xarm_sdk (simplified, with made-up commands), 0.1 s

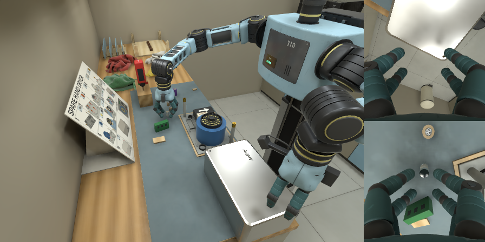R 534 -155 909, 0 0 -100, -94 35 0, 26, tips 19 -22 131, 19 21 131, -19 21 131, -19 -21 131. L 383 417 1042, 0 0 -100, -87 -49 0, 58, tips 18 37 131, 19 -37 131, -19 -37 131, -19 37 131. Base. Camera 656 580 1440, -20 -76 -62, -96 28 -3
right.set_servo_cartesian([534.0, -155.4, 909.1, 179.9, -0.2, -110.7])
right.set_gripper_position(199)
right.move_thumb(18.8, -21.5, 131.2)
right.move_index(18.6, 20.9, 131.1)
right.move_middle(-18.6, 20.9, 130.9)
right.move_ring(-18.6, -21.1, 131.0)
left.set_servo_cartesian([383.0, 416.5, 1042.3, 179.9, 0.1, -60.5])
left.set_gripper_position(443)
left.move_thumb(18.3, 37.1, 131.5)
left.move_index(18.6, -37.3, 131.0)
left.move_middle(-18.6, -37.2, 131.0)
left.move_ring(-18.6, 37.3, 131.3)
base.move(0.0, 0.0, 0.0)

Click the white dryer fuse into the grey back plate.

right.set_servo_cartesian([533.9, -155.4, 902.5, 180.0, -0.1, -110.7])
right.set_gripper_position(198)
right.move_thumb(18.8, -20.9, 130.5)
right.move_index(18.6, 21.4, 131.0)
right.move_middle(-18.6, 21.0, 130.9)
right.move_ring(-18.6, -20.7, 130.9)
left.set_servo_cartesian([383.0, 416.4, 1042.3, 179.8, 0.1, -60.5])
left.set_gripper_position(444)
left.move_index(18.6, -36.5, 130.9)
left.move_middle(-18.6, -37.5, 131.1)
left.move_ring(-18.6, 37.8, 131.6)
